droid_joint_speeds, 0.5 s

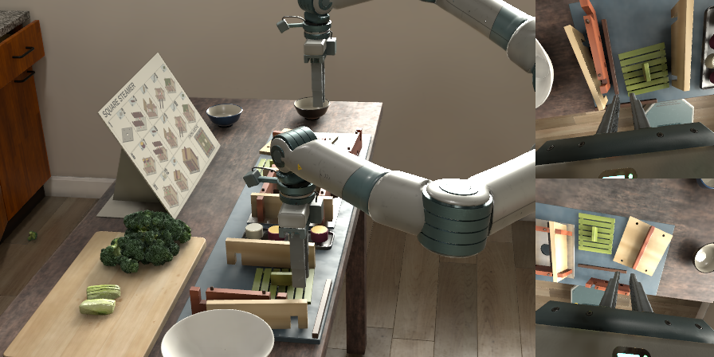R joints 115 42 -108 91 -72 89 45, 645 -285 165, 0 0 -100, 0 -100 0, 22. L joints 103 62 -99 103 97 -91 -139, 575 404 81, 0 -1 -100, 0 -100 1, 23. Torso joints 619. Base. Camera 303 1793 976, 20 -88 -44, -98 -20 -5

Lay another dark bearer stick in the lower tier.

[0.00, 0.00, 0.00, 0.00, 0.00, 0.00, 0.00, 0.83, -0.09, 0.04, -0.01, -0.01, -0.07, 0.08, -0.05, 0.82, 0.000, 0.000, 0.000, 0.000]
